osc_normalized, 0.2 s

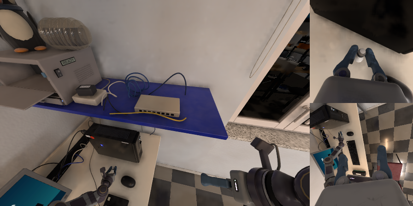R 350 -125 598, 28 28 -92, 6 -96 -28, 72. L 471 381 54, 86 20 -47, 23 -97 1, 16. Base. Camera 244 18 906, 77 16 -62, 21 -98 0

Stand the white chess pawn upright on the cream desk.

[0.000, 0.000, 0.000, 0.000, 0.000, 0.000, -1.00, 0.000, 0.001, -0.010, 0.000, 0.000, 0.000, 1.00, 0.000, 0.000, 0.000]
